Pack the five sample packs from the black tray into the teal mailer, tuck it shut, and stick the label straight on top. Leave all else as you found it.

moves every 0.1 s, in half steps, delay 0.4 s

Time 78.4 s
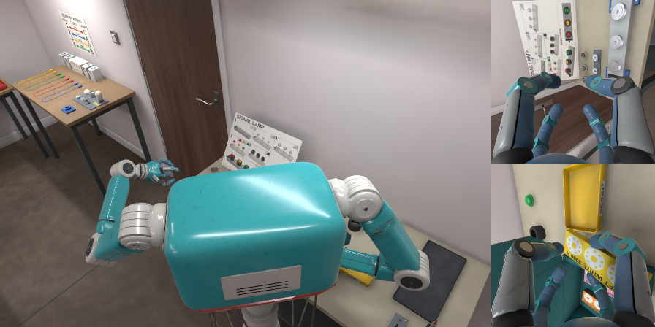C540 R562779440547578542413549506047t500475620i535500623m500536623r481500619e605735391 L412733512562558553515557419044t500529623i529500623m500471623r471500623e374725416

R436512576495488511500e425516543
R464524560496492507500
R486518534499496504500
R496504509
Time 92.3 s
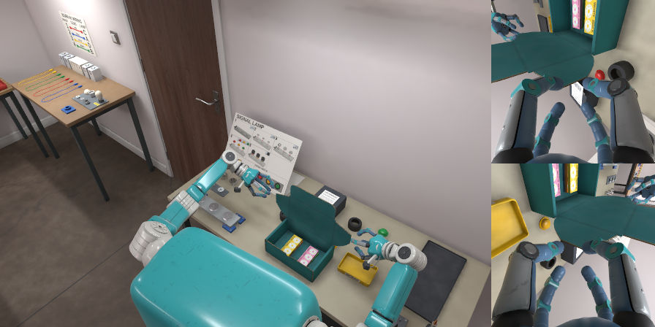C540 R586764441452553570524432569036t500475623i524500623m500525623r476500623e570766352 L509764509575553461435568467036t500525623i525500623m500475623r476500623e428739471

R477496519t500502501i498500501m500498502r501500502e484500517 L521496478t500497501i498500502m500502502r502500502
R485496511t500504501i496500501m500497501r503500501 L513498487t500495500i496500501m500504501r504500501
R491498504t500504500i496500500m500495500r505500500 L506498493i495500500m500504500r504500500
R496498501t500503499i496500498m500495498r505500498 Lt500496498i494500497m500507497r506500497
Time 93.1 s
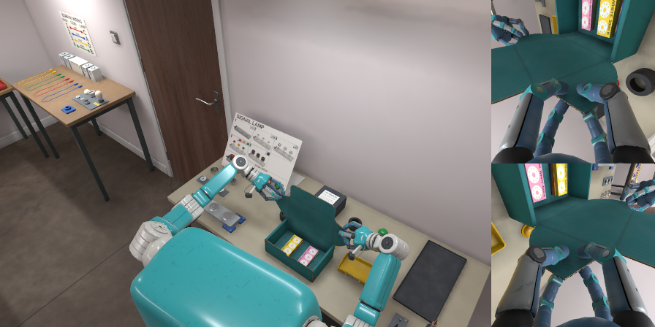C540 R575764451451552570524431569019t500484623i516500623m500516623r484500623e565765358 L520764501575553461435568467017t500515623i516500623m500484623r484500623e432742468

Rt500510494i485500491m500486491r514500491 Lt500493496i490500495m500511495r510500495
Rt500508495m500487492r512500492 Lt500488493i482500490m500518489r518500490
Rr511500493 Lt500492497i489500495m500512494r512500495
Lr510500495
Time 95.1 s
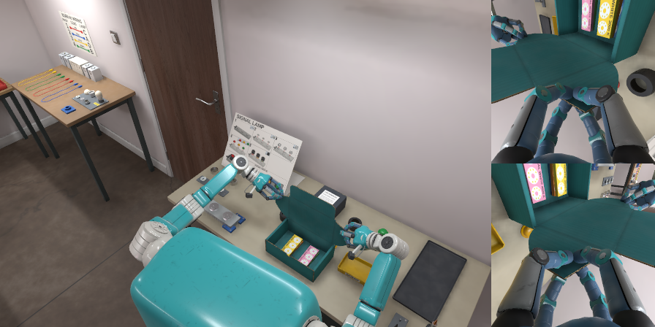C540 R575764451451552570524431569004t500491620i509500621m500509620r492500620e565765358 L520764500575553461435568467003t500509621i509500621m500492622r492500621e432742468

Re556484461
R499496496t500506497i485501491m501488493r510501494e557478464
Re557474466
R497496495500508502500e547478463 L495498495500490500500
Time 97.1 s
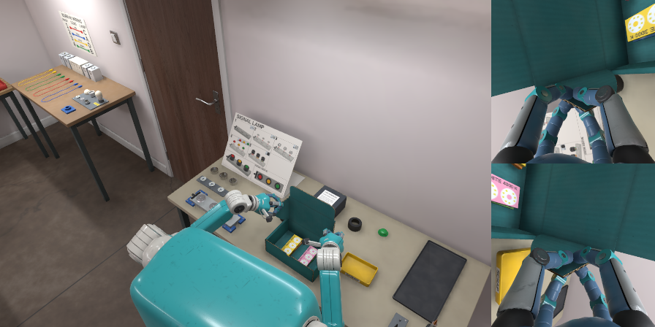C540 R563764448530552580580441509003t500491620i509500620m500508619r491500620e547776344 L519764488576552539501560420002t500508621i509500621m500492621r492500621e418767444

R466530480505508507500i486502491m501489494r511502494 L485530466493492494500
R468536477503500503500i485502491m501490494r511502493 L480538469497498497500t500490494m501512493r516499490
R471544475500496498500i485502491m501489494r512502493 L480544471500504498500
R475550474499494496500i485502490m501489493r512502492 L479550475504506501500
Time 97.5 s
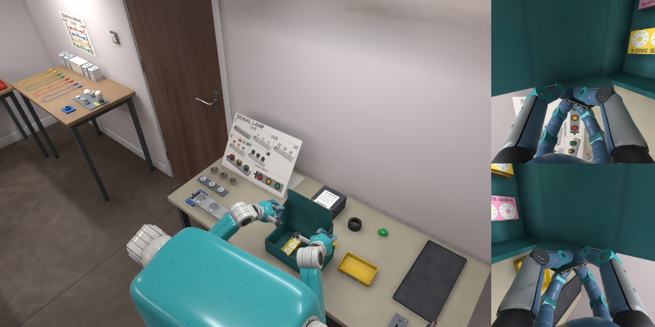C540 R558765447544550574584448486004t500491621i509500620m500508620r491500620e535776346 L519765482568550553524553419003t500509622i509500621m500492621r492500621e425774431

R478552479499494496500i486502491m501489494r513502492 L482552482503504503500
R484554482497494495500i486502491m501489494r513502492e485506458 L487554485503504503500
R485554482497496495500i486502491m501489494r513502492 L487554487505506503500
R489544487497496495500t500503498i492501495m501494496r507501495 L489544487t500495497i491500495m500507496r510500494
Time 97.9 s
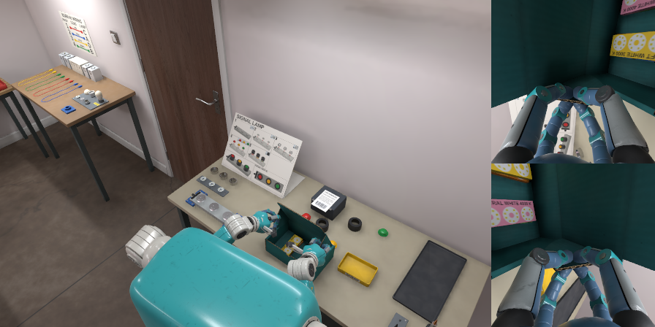C540 R552772441546548575583448483004t500491621i509500620m500509620r491500621e531779338 L514772476569547554527553420003t500509622i509500621m500492621r491500622e419778421

R494526492498496498500t500501500i499500500m500499500r501500500 L495524493500502502500t500499500i499500500m500501500r501500500
Rt500499500i501500500m500501500r498500500 Lt500502500i501500500m500499500r499500500
Rt500497500i502500500m500502500r497500500 Lt500503500i503500500m500497500r497500500
Rt500496500i503500500m500504500r496500500 L500500500500502500500t500504500i504500500m500496500r496500500
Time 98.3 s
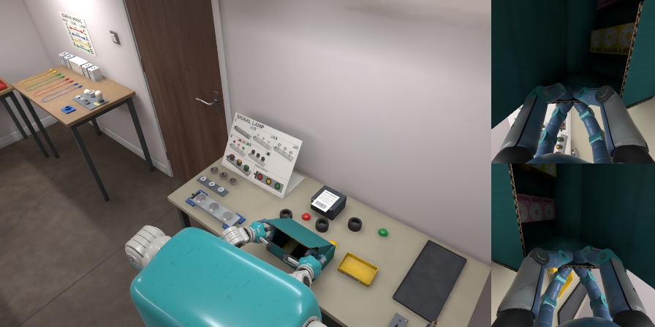C540 R549781437546545576581444484005t500491621i509500620m500509620r491500621e528780328 L510782473570545555524558422003t500508622i508500621m500492621r491500622e412779414

Rt500492501i508500501m500508501r491500501 Lt500508500i508500500m500492500r492500500
Rt500491501i510500502m500510502r491500502 Lt500510500i512500501m500489501r488500500
Rt500493501m500508502r492500502 Lt500508501i509500502r489500501
Rt500496501m500505502 Lt500505501m500494502r494500501
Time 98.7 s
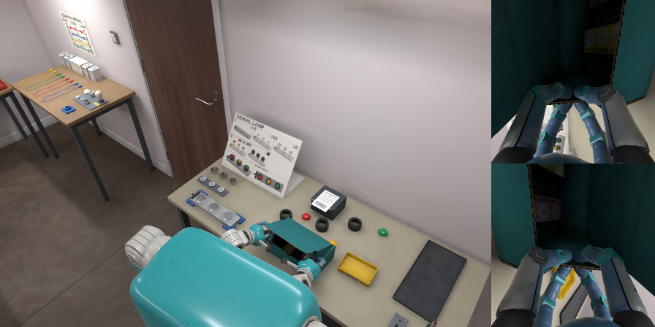C540 R548784437546545577581443486009t500488621i511500621m500511620r489500621e528780326 L510784472570545555524557422008t500511622i511500621m500490621r489500622e410779413

Rt500498501i503500501m500503501r497500501 Lm500497501
R498492500t500494501i506500501m500506501r494500501 L500494498t500505500i505500500m500494500r496500500
R498484498r495500500 L498484498i505500500m500495500r496500500
R496476489500496500500t500493500i507500500m500508500r493500500 L493478494
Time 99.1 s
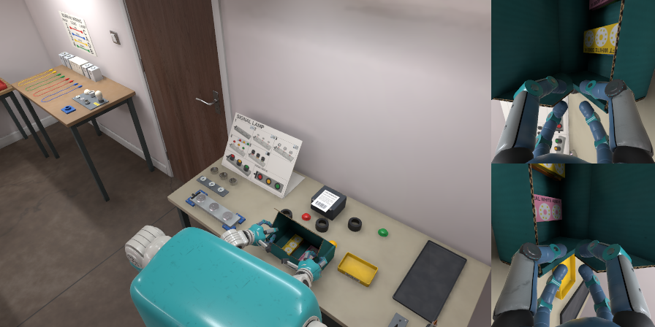C540 R549784437545546577581443486027t500479622i520500622m500520622r480500622e528780326 L510784472571545554523558422028t500521623i521500622m500480622r478500622e410779413

R492472470500488502500i505500500 L482480490
R499468457499476506500t500494500i506500500m500506500r493500500 L473480484498500502500
R517462463500460508500i505500500m500505500e602500455 L471474483497500503500
R532456476502446511500t500494500i507500500m500507500r493500500e651486466 L471462485497502505500
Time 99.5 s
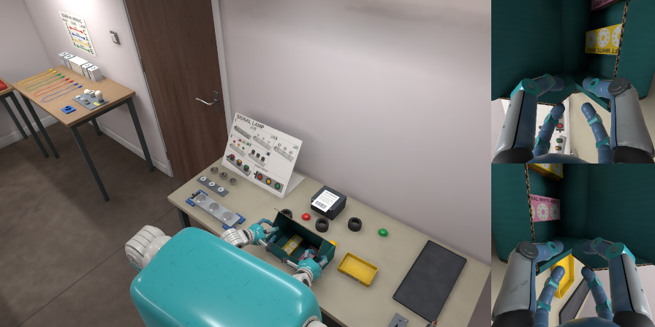C540 R548782437545546577581443486038t500474623i525500623m500525623r475500623e528780326 L510782472571545554523558422038t500526623i525500623m500474623r474500623e410779413

R539456490500442510500m500505500e669466478 L472452488496504507500
R540456497500442510500t500494500i507500500m500506500r494500500e671446485 L474442490494504507500
R541458501499442512500 L481432492492504508500
R543462508499446514500t500494500i506500500m500506500r494500500 L491430494492504510500
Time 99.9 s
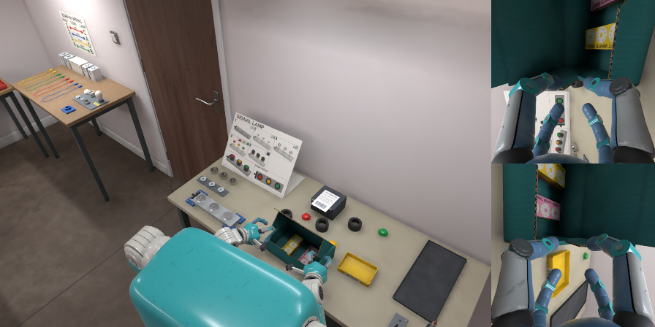C540 R550775429525547585584447505051t500467623i532500623m500532623r468500623e539781319 L504778469570547554522557421039t500526623i527500623m500474623r473500623e407779412

R546462516498450516500m500505500r495500500 L499434494493504511500
R546462525498456518500r497500500e590422530 L504438491493504511500
R548460552493468523500t500496500i505500500m500505500r495500500e554446570 L514440483494504509500
R547460584485480529500t500497500i504500500m500503500r497500500 L527442471494502507500
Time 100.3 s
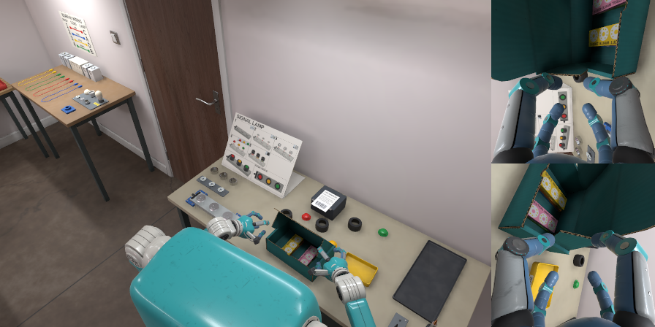C540 R557767429484548586578453541064t500461623i539500623m500538623r462500623e575770316 L499765467569554549517554417039t500526623i527500623m500474623r473500623e406778419

R530474605478504532500t500494500i507500500m500506500r493500500 L537450463499498506500t500497499i495500498m500505498r505500498
R511492613475528531500t500497500i503500500m500503500r497500500 L541456456503492503500t500500501i499500500m500501500r501500500
R506510612473540531500t500493500i507500500m500507500r493500500 L542460450506488499500t500498499i496500499m500504499r504500499
R506522610474540535500t500497500i503500500m500504500r497500500 L546464449509486498500t500501501i502500501m500498501r498500501
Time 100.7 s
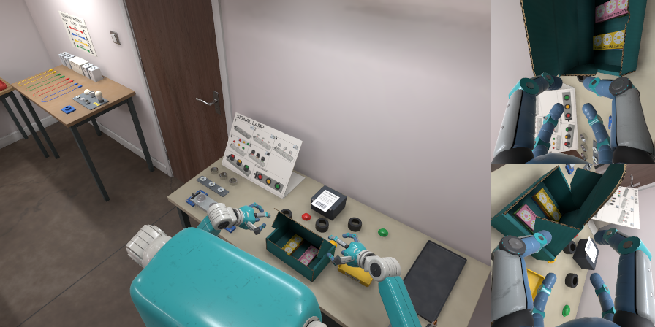C540 R566760437454547575569466564074t500456623i543500623m500543623r457500623e595754324 L501752464566561544511551414039t500526623i527500623m500474623r473500623e418775430

R505540606477532540500t500493500i507500500m500508500r492500500 L548472460511484498500
R500556602482524543500t500498500i502500500m500503500r497500500 L548476468508484500500e562478499
R474558587488516536500t500493500i508500500m500507500r492500500 L542480479506486499500
R448552568492512525500t500499500i502500500m500502500r498500500 L537484490504490501500
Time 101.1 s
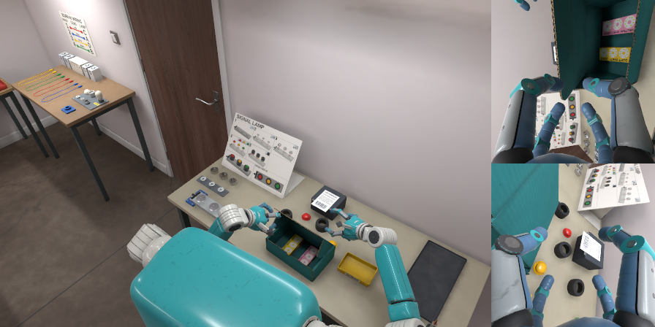C540 R570760462456551574585496553085t500450623i549500623m500549623r451500623e594749349 L511743455562560550516553417035t500525622i524500622m500476622r476500622e436771434

R440538548497508514500t500492500i508500500m500508500r492500500 L533490501502494502500
R450524532 L529492509500496502500
R470512516 L519494508500498502500
hold
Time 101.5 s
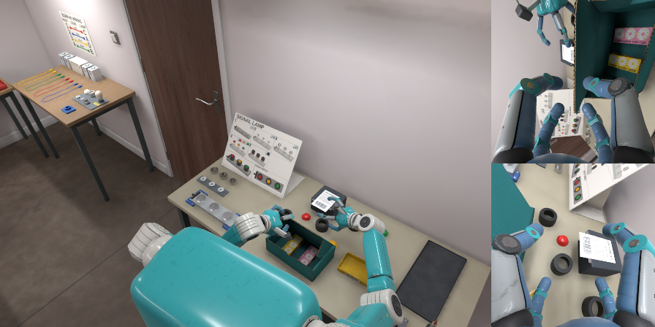C540 R566771483453548574588526539097t500445623i555500624m500555623r445500623e582746369 L521739449556557560525557422038t500526623i526500623m500474623r474500623e450767433

R497498497 L500498498
hold
hold
hold
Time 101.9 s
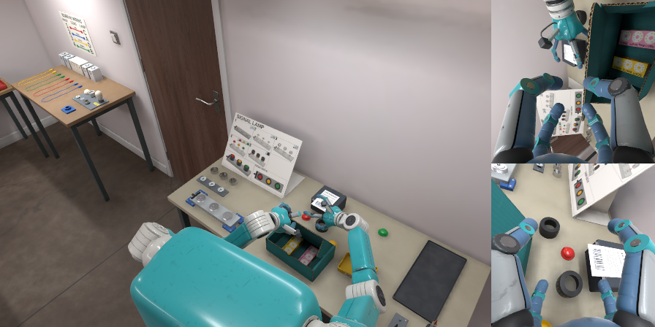C540 R557776489453546575588530537109t500438623i561500624m500561623r439500624e573746376 L526738451554558561526558423038t500526623i526500623m500474623r474500623e456764433

R498498498500498498500t500499500i502500500m500502500r498500500 L502510502498502500500
R497498497501498496500t500497500i504500500m500503500r497500500 L505524505498504502500t500499499
R495498497503498495500m500503500 L508530510t500495498i494500498m500506498r506500498
R497500497503498495500t500497500i503500500m500503500r497500500 L510530510498502500500t500496500i497500500m500503500r503500500
R497502495503496495500 L512530511t500496501i496500501m500504501r504500501
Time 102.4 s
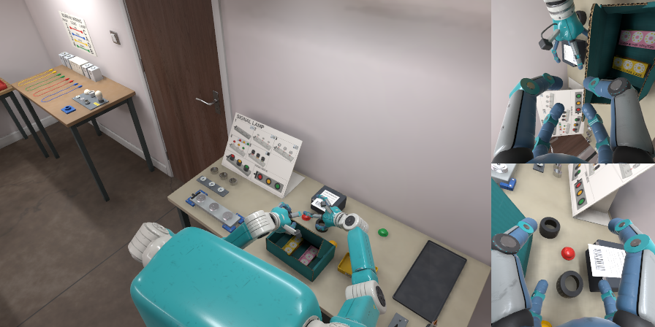C540 R557776488453546575588530537110t500438623i561500624m500561623r439500624e573746376 L526738451554558561526558423038t500526623i526500623m500474623r474500623e456764433

R495500495503496495500t500497500i503500500m500503500r497500500 L510528512t500497501i497500501m500502501r503500501
R495500497503498495500 L506518508t500495500i496500500m500504500r504500500
R497500497501498494500t500497500i503500500m500503500r497500500 L503508503t500495500i495500500m500505500r505500500
R495500497501498494500 L502500500t500495500i495500500m500505500r505500500
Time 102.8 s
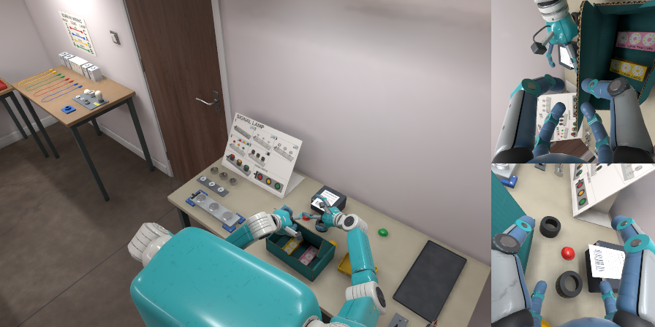C540 R557776488453547575588526539117t500435623i565500624m500565623r435500623e573747376 L528745453555559559524557421031t500522622i523500622m500477622r477500622e452766432

R495498497503498495500t500497500i503500500m500503500r497500500 L500498500t500495500i495500500m500505500r505500500
R497500495503498495500i502500500 Lt500495500i495500500m500505500r505500500
R497498495503496495500t500497500i503500500m500503500r497500500 Lt500495500i495500500m500505500r505500500
R495498497503496495500 Lt500495500i495500500m500505500r505500500
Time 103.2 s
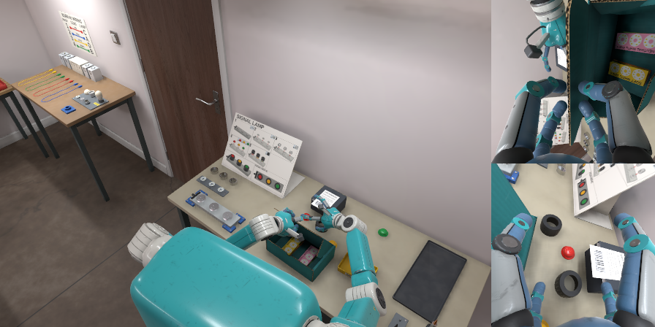C540 R556777488454547575589522541123t500432623i568500623m500568623r432500623e573747375 L530749455555559559524556421025t500518623i520500623m500480623r480500623e450767432

R495498497503498497500t500499500 Lt500495500i494500500m500505500r506500500
Lt500498500i494500500m500506500r506500500
Ri499500500 Lt500500499i499500499m500501499r506500499
Lt500496498i494500497m500505497r504500498
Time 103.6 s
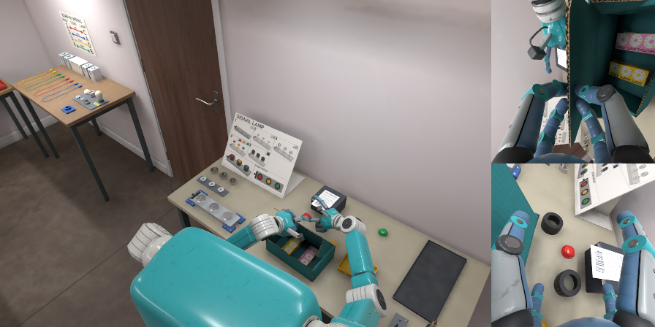C540 R555777487454547575588517543126t500428623i572500623m500572623r428500623e573748374 L530749455555559559524556421012t500512623i514500623m500486623r486500623e450767432

Lt500490495i487500493m500512493r511500493
R498498498 L498500498502500498500t500486492i480500488m500519488r518500488
R497500495500498498500 L492508492512500490500t500486492i478500486m500521487r521500486e469512503
R493504494 L485516486523500481500e439524499
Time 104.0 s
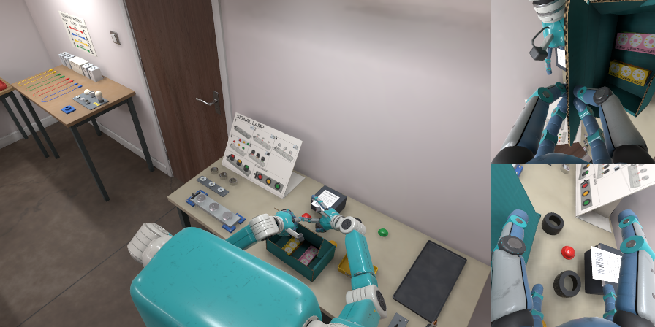C540 R555777487454547575588515544126t500427623i573500623m500573623r427500623e573749374 L530749455555559559524556421008t500510624i511500624m500488624r491500624e450767432

R491504494 L483522484528500474500i480500487e424530491
R493502494 L485526484531500470500e419528488
R497500495500502502500 L487528487532500468500e421522488
R499500496 L490532490534500469500e425516487
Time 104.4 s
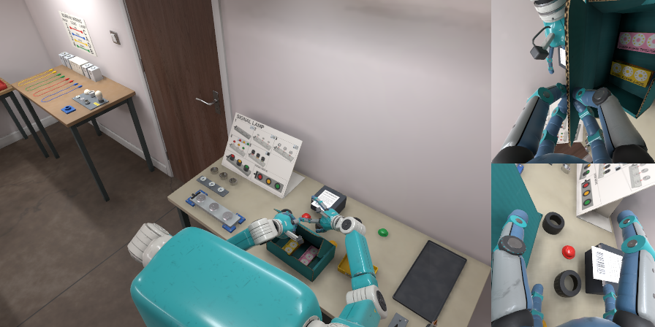C540 R555778486454547575588515545126t500427623i572500623m500573623r427500623e573749374 L529751454557553562526560424003t500507623i509500623m500490623r491500623e447769432

R501500496499502504500 L492532492533500471500e438512486
R498500498497502503500 L495534497531500472500e452508487
R498502498497502505500 L500536502527500473500e467506491
R497502497497502505500 L503540505524500477500e481502494
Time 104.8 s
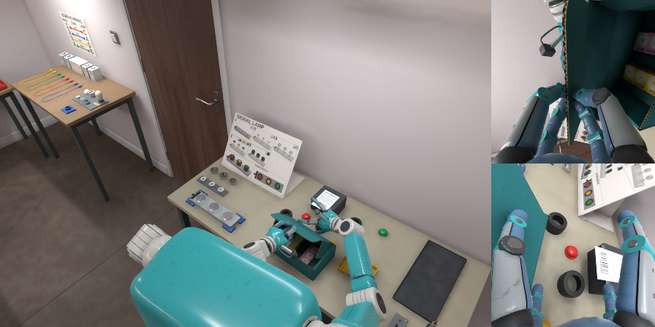C540 R554779485454547575588515544126t500427623i572500623m500573623r427500623e573750373 L526756451565525571540568439003t500507623i510500624m500490623r491500623e431774430

R495502497497504505500r498500499 L506542508518500482500e494500499
Rr497500498 L508538508515500487500
R493502496497502505500r496500498 L508530510510500490500
R493502494r495500497 L510526512508500494500t500490494i485500491m500514492r514500491
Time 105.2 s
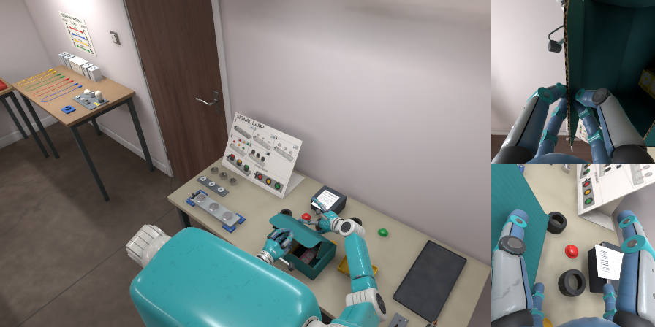C540 R554779485454547575588518543126t500427623i572500623m500573623r429500624e573750372 L525762450568495574554571454002t500506623i509500623m500491623r492500623e420776426

R491504494497502505500r493500497 L511524515t500496498i495500498m500505498r505500497
Rr492500496 L509522514t500500499i501500500m500499500r500500499
R489504495497502503500r490500496 L508522512495498505500t500500499i502500500m500498500r500500499
R489504495498500502500r489500495 L506522510492498508500t500498499i499500500m500500499r502500499
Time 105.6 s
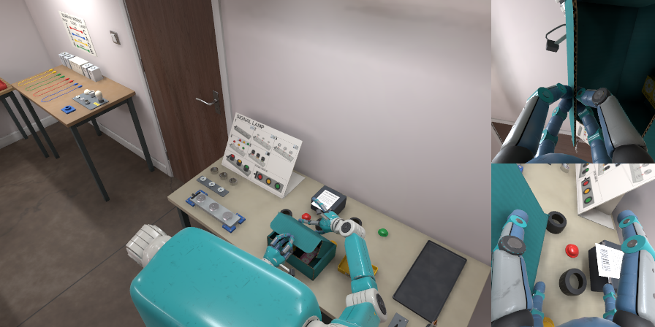C540 R555779485454547576589519542126t500427623i572500623m500573623r432500625e573750372 L526769450567481572561569462002t500507623i509500623m500491622r492500623e419776426

R487504493500498498500r489500495 L503524505490498510500t500498498i499500499m500500499r501500498
R487504493501498496500r489500495 L502526502487498513500t500500497i501500499m500498499r499500498
R487506493501498496500r489500495 L500526502480498518500t500508497i508500499m500490499r490500498
R487506493501496496500r488500495 L500524502474498523500t500501496i502500499m500496499r496500498
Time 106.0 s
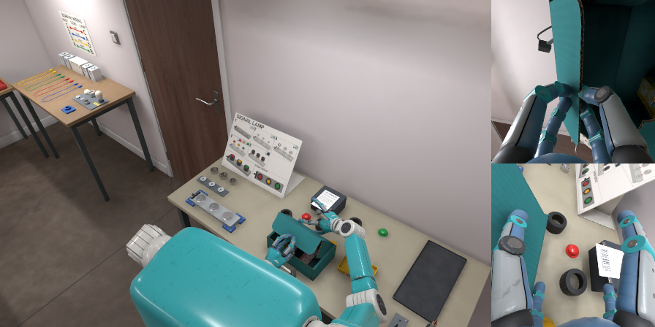C540 R554779485454547576589519542126t500427623i572500623m500573623r431500624e573751372 L527773452567480571561570462010t500512625i513500623m500488623r489500624e421776427

R487506493500498498500 L500516500471498530500t500506497i509500500m500488501r490500498e500504492
R491506494500498498500 L500510500468498534500t500504497i508500500m500489501r493500498e506500499
R491506494500498498500r491500495 L500508498465500535500t500504497i509500501m500487501r493500497e514498503
R493504494502500498500r493500496 L500502498463500535500t500503500i507500501m500495501r496500500e523498505
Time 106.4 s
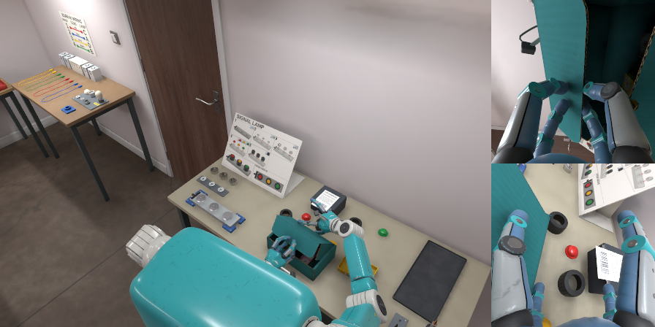C540 R553779484454547576588513545126t500427623i572500623m500573623r429500624e573751372 L527778452568493573555570455024t500520624i519500622m500482622r482500624e420777425

R493502494502498498500 L499500496463500535500t500501502m500501500r500500501
R491504494503498497500r495500497 L497498495463500537500t500501502i501500501r501500502
R493502496503498495500r497500498 L497496495463500537500t500502501m500502500r500500501e548490513
R493504494501498494500r498500499 L497496495466500533500t500496499i491500499m500509498r507500498
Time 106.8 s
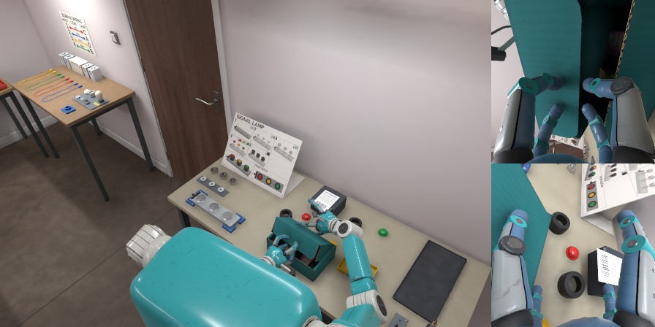C540 R552779484454547575587509548126t500427623i572500623m500573623r424500622e573751371 L526780451566524571540569439041t500526621i527500622m500471623r473500621e420777424

Rr499500500 L498496498479500522500t500490497i484500496m500515495r514500495
Rt500499499r500500501 L500498500t500487495i481500493m500519492r519500492
Rr501500500 Lt500490496i486500494m500514494r514500494
Rr502500501 Lt500507503i512500505m500488505r490500504
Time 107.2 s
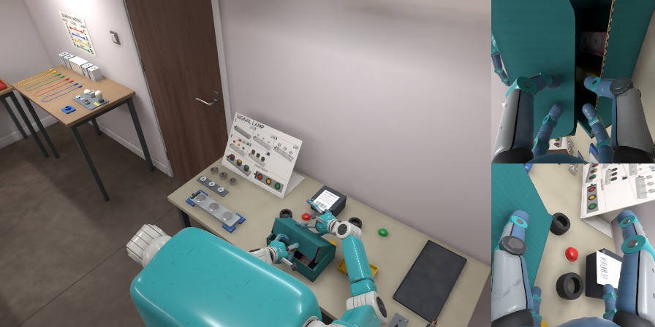C540 R551779484454547576587504550126t500428624i572500623m500573623r423500621e573752370 L525781450556557560525558422041t500527623i528500622m500473623r473500623e427776426

Rt500498499r503500501 Li520500509m500480509
Rr502500501 Li523500509m500477509r486500506
Rr503500501 Li518500504m500482504
Rr503500501 Li514500503m500487502
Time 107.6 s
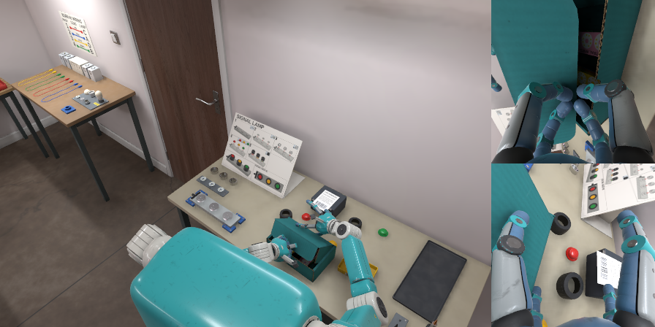C540 R551779483454547575587504550126t500428623i572500623m500573623r424500622e573752370 L525781450552564557521555419010t500515618i509500616m500491616r490500616e431775427

R495504497500498498500t500497500 L500500500498500502500t500501500i511500501m500490501r498500500
Rr502500501 L500506500495500505500t500501500i508500501m500494500
R493506496501496494500 L500512500492500506500t500502500m500496500
R491508496504496493500t500496498 L500512500492500506500i503500500m500499500r499500500
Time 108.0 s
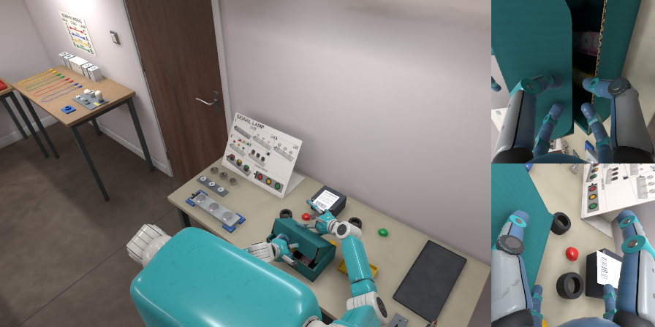C540 R551779483454547576587504550126t500428623i572500623m500573623r426500623e573752370 L525782450552564557521555419041t500525623i529500624m500470624r475500623e431775426

R489508495507494489500 L498514498492500506500m500501500r499500500
R489508495507492487500 L498512498494500507500i501500500m500502500r499500500
R487508495505492485500t500496498 L498512498495500505500m500503499
R489510495505492485500t500495498r499500500 L498510498495500503500i499500500m500504499
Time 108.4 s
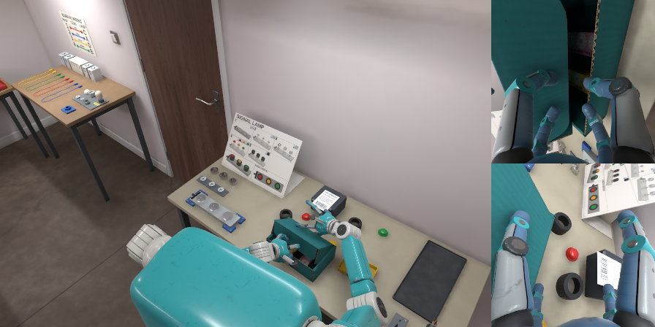C540 R550780483454547575586502551126t500429624i572500623m500573623r428500623e573752370 L524784449550568554519552417048t500527623i533500624m500465624r474500623e432775426

R489512495507492485500 L497510497i499500500m500504499
R489512495507492485500t500494497 L497510497498500502500m500504499
R489512495505492487500t500494497 L498508500i501500501m500503500
R493510496502496490500 L500500500i502500501
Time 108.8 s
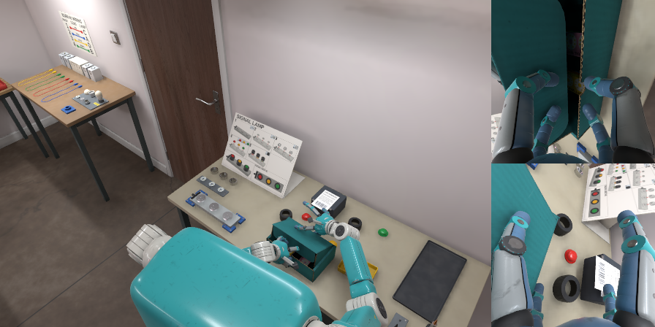C540 R549780483454547575583493555126t500429624i572500623m500573623r428500624e573753370 L524787448547572551517549415046t500527623i532500624m500468624r473500623e432775426

Rt500493497
Rt500493497
Rt500492497
L500494500i504500501
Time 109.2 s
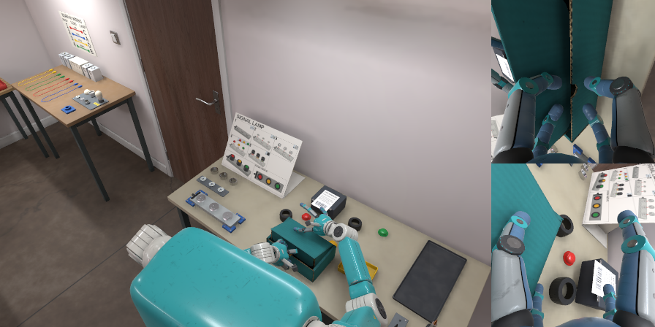C540 R547780483453546575580485558126t500429623i572500623m500573623r427500624e572753369 L523790448546574550516548414041t500527623i527500623m500472623r473500623e431776425

R497512495501498494500t500492497 L498492500m500499500
R495512497502496492500t500492497 L494490499
R493512496502494490500t500492497 L495490497m500499500
R491510496505492487500t500492497 L495490497i505500501
R489510495508490481500 L495490497
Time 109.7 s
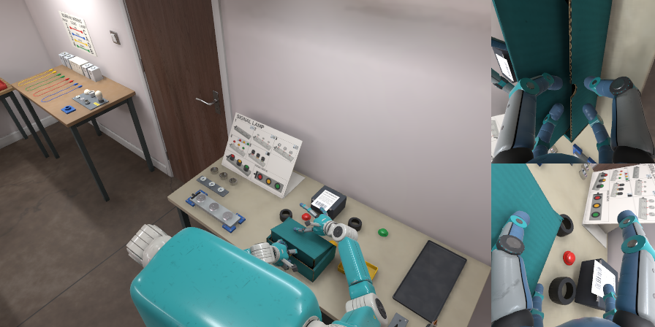C540 R547780483454546576580485558126t500429623i572500623m500573623r427500624e572753369 L523790448546574550516548414041t500527623i526500623m500473623r473500623e431776425

R486510497511488478500 L494490499e497498505
R486508497511488478500t500491496 L493490496e494498507
R488506497511488480500 L493490496i506500501e495500503
R490504498511490480500 L493492494i499500500
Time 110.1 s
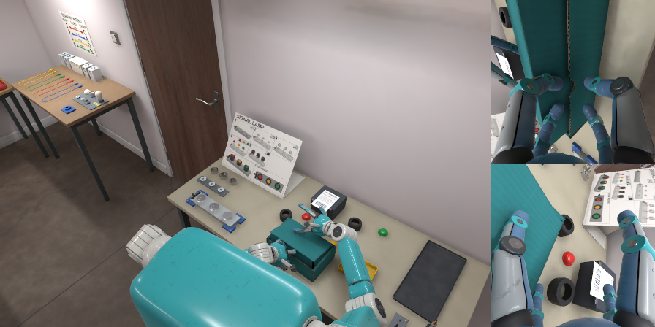C540 R546781483453546575577480560126t500428624i572500623m500573623r427500624e572753370 L521789447546574550516548414040t500527623i526500623m500474623r473500623e430776424

R490506498510490482500t500497498 L496490499500500498500t500498499i495500498m500503499r503500499
R491508496508490483500t500498499 L500488508t500495499i489500497m500508498r508500498
R493510496507492485500t500499499 L504488517500502498500t500499500i497500499m500502500r502500500
R495514497505494485500t500499499 L508488520t500501501i501500501m500498501r498500501
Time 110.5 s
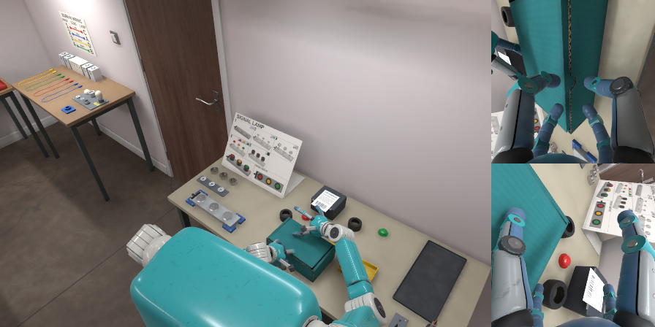C540 R544782483453547575569466564126t500423622i572500623m500573623r427500624e572753370 L520787446546573550517548414041t500527623i530500624m500473623r473500623e429776425

R498514498t500504501i497500501m500496501r504500501 L507490516
R502512498501500496500t500508503i491500503m500490503r510500503 L504494509
R506502499497506503500t500512504i484500504m500483504r516500504 L503496507m500499500r499500500
R510490500494510509500t500517505i477500504m500478504r522500504 L506492512500500498500
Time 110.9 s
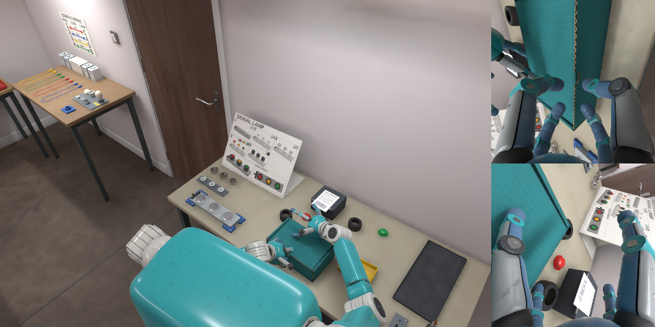C540 R542781483453546575561455565126t500424622i572500623m500573623r427500624e572753370 L520785448547573550517548414033t500524622i524500622m500477622r477500622e429776426

R514474493494510509500t500511502i486500502m500486502r514500502 L508486520i499500500m500501500r501500500
R519468480495504505500t500509501i487500501m500487501r513500501e531492482 L510482529501502496500
R526470459495494497500t500491496i515500495m500514495r485500495 L520476549501504496500t500498499i497500499m500503499r503500499
R536470438498486483500t500493498i512500497m500511497r487500497 L537470582501504494500t500494498i492500497m500508497r508500497e523472552
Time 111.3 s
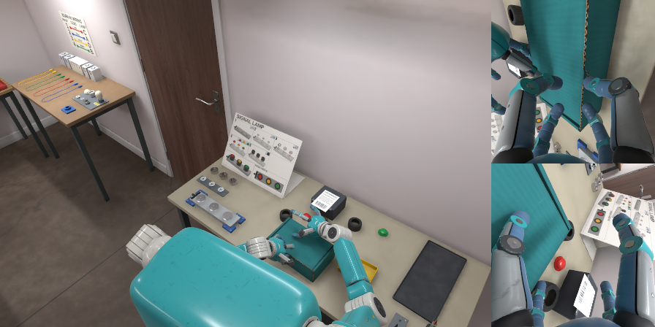C540 R542781482453548574561457566120t500431624i565500626m500564626r436500626e572753370 L521784450548573550516548414039t500526623i526500623m500474623r474500623e430775427

R544472422499478475500t500492497i515500496m500515496r485500496 L550470606501506494500t500498500i498500500m500502500r502500500
R548472414500474471500t500497498r493500497 L554482615503508495500t500495499i493500498m500507498r507500498
R546472412501472469500 L559498612506508493500t500501501i503500502m500497502r497500502
R547472410501472467500i502500499 L569512606508506490500e538460541
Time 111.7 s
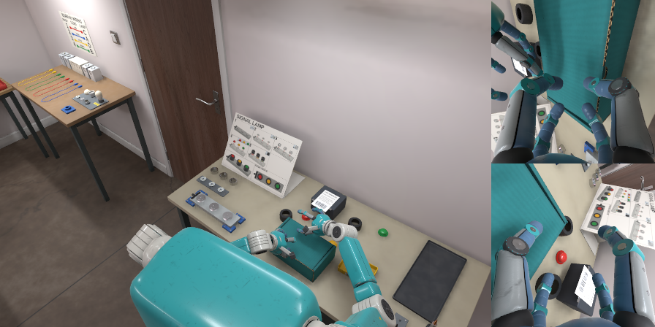C540 R546776478453550573564462567095t500442626i551500627m500550627r449500628e578752366 L524781457550571549516548414038t500526623i525500623m500475623r475500623e432773431

R539476427502476474500 L576520593509504486500
R521486462501488488500 L577524579510502484500
L566524562509500486500t500501500
R498498500 L553518547509498488500
